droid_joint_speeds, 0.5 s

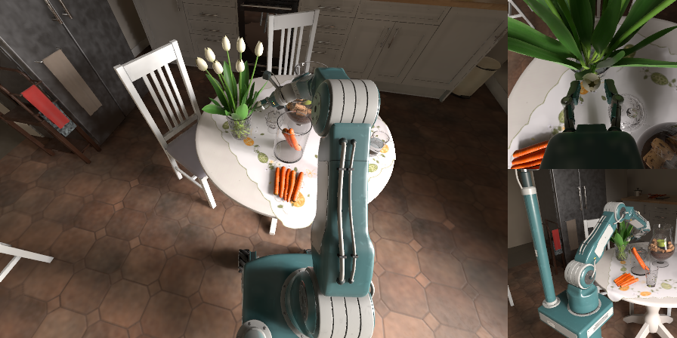R joints 2 46 77 63 55 73, 689 127 194, 29 72 -63, 92 -38 0, 35. Base. Camera 14 154 721, 57 0 -82, 0 -100 0

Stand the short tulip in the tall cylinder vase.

[-0.01, 0.02, -0.02, 0.01, -0.01, 0.00, 0.49, 0.000, 0.000, 0.000]
